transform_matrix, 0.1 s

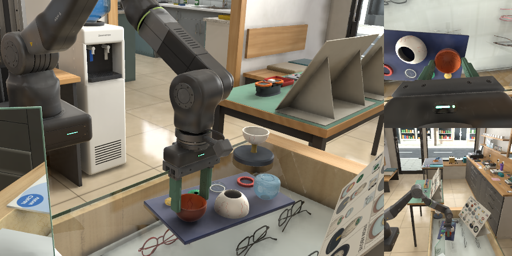R 690 60 853, 0 0 -100, 0 -100 0, 66. Camera 1195 -416 1264, -69 64 -35, 67 74 4
matrix: 1.000 0.000 0.005 0.690 0.000 -1.000 -0.001 0.060 0.005 0.001 -1.000 0.853; gripper: 0.066

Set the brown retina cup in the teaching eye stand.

matrix: 1.000 0.000 0.005 0.690 0.000 -1.000 -0.001 0.062 0.005 0.001 -1.000 0.858; gripper: 0.063
